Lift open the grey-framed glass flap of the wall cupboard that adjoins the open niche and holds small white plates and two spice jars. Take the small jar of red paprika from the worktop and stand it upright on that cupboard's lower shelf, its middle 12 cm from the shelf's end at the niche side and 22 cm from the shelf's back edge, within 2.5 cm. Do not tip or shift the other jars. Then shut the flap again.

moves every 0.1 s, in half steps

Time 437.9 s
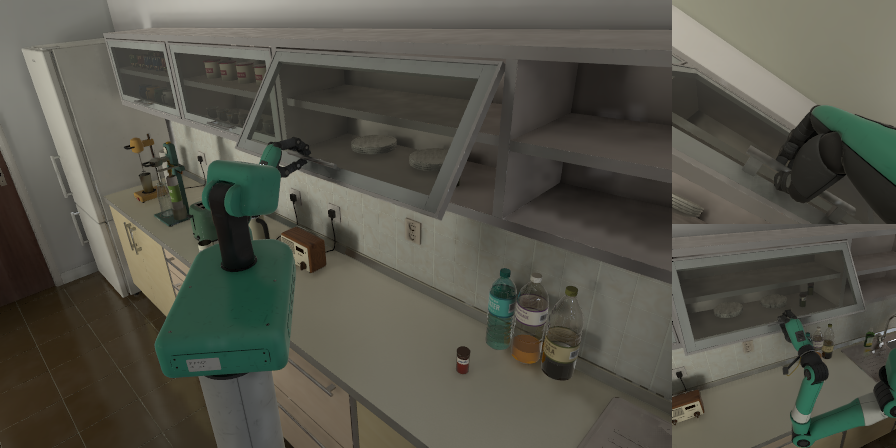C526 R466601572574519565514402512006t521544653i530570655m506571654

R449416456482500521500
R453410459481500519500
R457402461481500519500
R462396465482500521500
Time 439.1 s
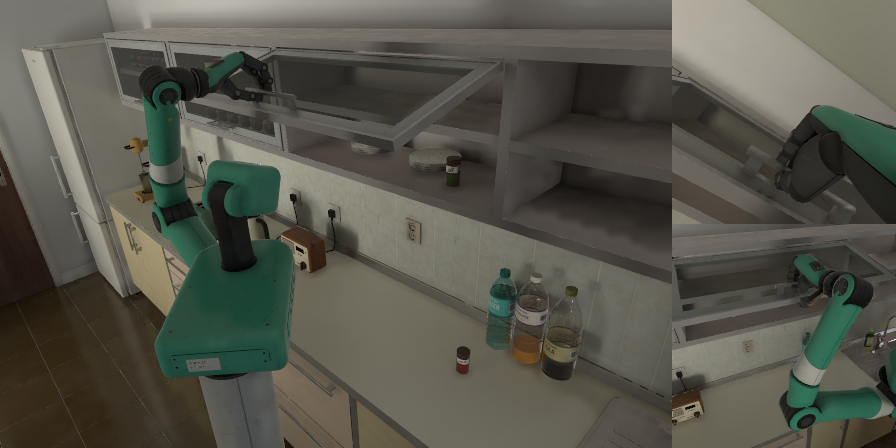C526 R447553555557565550549424543006t521545652i529571655m506572654

hold
hold
R500498500t503517495i500486495m500493497
Rt501506498i500494498m500497499
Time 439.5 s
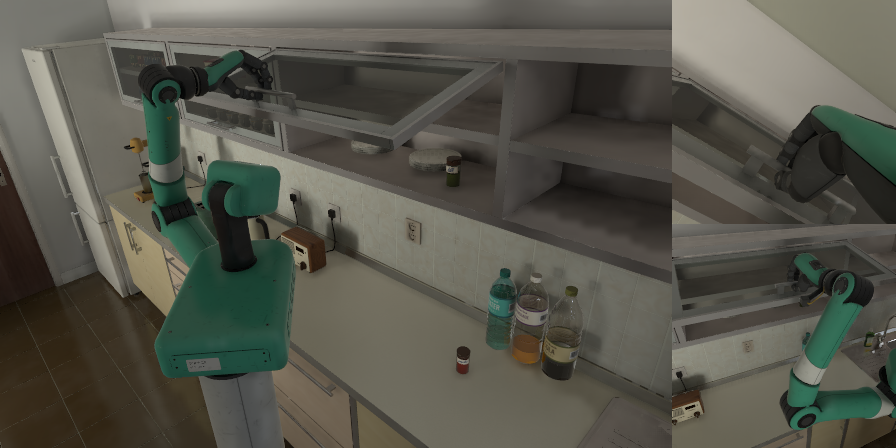C526 R447552555557565550548424543007t521544652i529571655m505572655

Rt500499500i500501500m500501500
R500498500t500499500i500501500
R499496498t500499500i500502500m500502500
R498494497t500498500i500502500m500502500
R489484490t500495500i500506500m500506500
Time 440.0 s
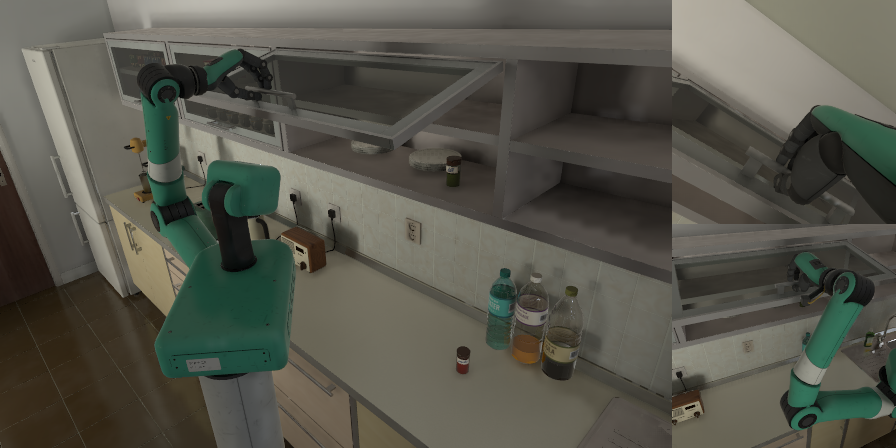C526 R447551555557565550548424543012t521541653i529574655m506574655

R476474477503500501500t500488500i500512499m500511499
R456482447514504500500t500483500i500515499m500513499
R441504424526510500500t500481501i501517500m500514500
R438544416533518501500i501513500m500513500
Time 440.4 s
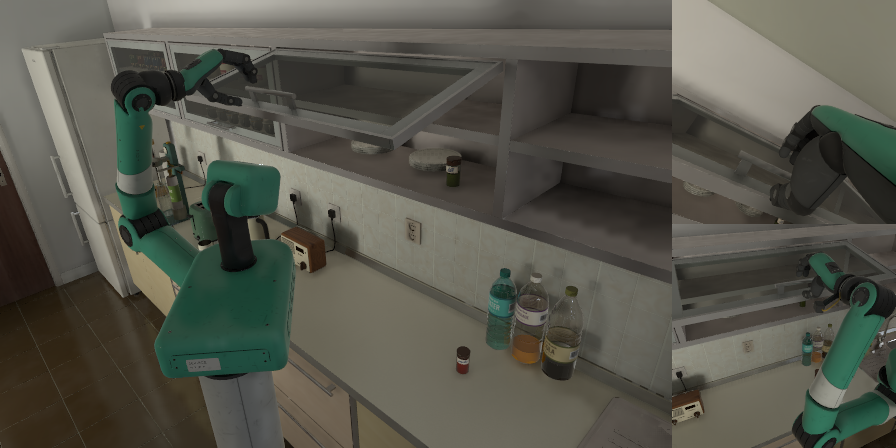C526 R436549542559557556551419529049t521522653i529592655m505590654

R454584422536524501500t500494500
R476616449533528503500
R493636478529532505500
R514642508524530509500
